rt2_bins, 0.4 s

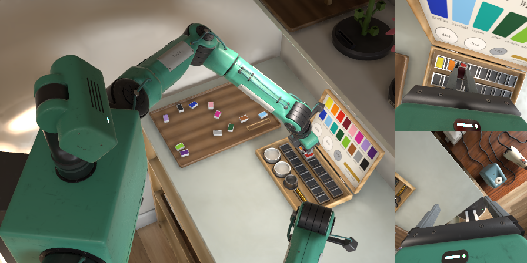R 541 51 237, 0 0 -100, 0 -100 0, 110. L 571 557 62, 25 19 -95, 61 -79 1, 18. Camera 400 -592 1509, -11 63 -77, 99 12 -4

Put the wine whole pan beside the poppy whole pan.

0 128 128 128 128 128 128 0 147 110 119 128 128 111 255
